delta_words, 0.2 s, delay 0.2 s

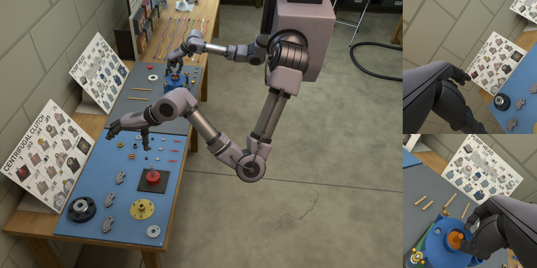R -143 1053 1559, -3 100 0, -99 -3 13, 10, tips 14 29 124, 22 64 125, 5 44 74, -11 40 66, -27 37 59. L -236 806 787, -29 94 -17, 91 21 -36, 96, tips 15 12 123, 26 -105 124, 5 -106 125, -16 -106 122, -40 -102 103. Base. Camera 1213, 0 70 71, 100 0 0

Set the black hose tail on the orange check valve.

R up 19 tipaway 0t500500500i499499500m500500499r500500499l500500499 L right 0 B500500500
